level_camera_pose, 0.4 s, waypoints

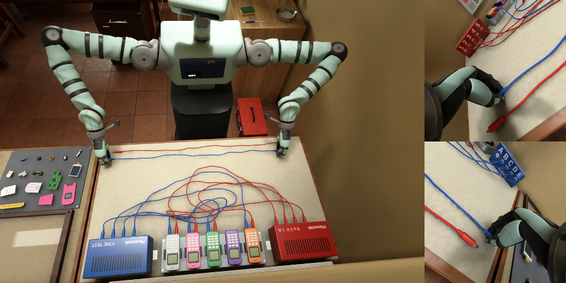R -407 879 427, 0 100 1, 8 0 -100, 5, tips 12 30 105, 19 48 105, 5 48 105. L 330 879 486, 0 100 0, -8 0 100, 5, tips 13 -31 104, 20 -48 106, 5 -49 105. Base. Camera 892, 3 86 51, 100 -4 0
R398720357500600501508500400005t500500500i500500500m500500500 L582720372500600500492500600005t500500500i500500500m500500500 B500500500

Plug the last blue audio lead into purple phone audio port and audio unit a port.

R398718356500600500508500400000t502517493i499492497m500493497 L582718372500600500492500600000t502485495i498508497m499507497
